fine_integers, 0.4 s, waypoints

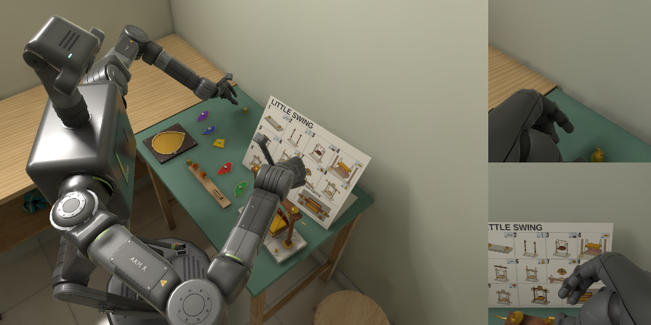R 474 -57 331, -22 52 -82, 94 34 -3, 16, tips 15 31 125, 24 62 126, 7 63 125, -10 40 66, -21 39 59. L 422 552 81, 58 -1 -82, -4 -100 -1, 20, tips 15 -22 124, 15 -72 126, 6 -44 74, -10 -40 66, -21 -39 60. Base. Camera 297 -648 1110, 9 63 -77, 99 -13 0
47379,-5696,33098,-15075,-21175,-4278,1604,1513,3123,12457,2400,6203,12581,664,6251,12482,-977,3995,6585,-2102,3946,5918,42174,55152,8095,-29937,579,-9494,2027,1469,-2235,12443,1522,-7170,12572,605,-4355,7388,-983,-4010,6588,-2103,-3882,6007,0,0,0

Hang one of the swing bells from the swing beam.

47404,-5700,33080,-15068,-21170,-4280,1607,1512,3113,12459,2401,6178,12585,659,6221,12483,-984,4036,6563,-2124,3945,5917,46303,54653,1726,-30068,574,-9472,1997,1497,-2273,12442,1508,-7177,12586,601,-4354,7385,-970,-3965,6551,-2078,-3870,6006,2,-7,-1
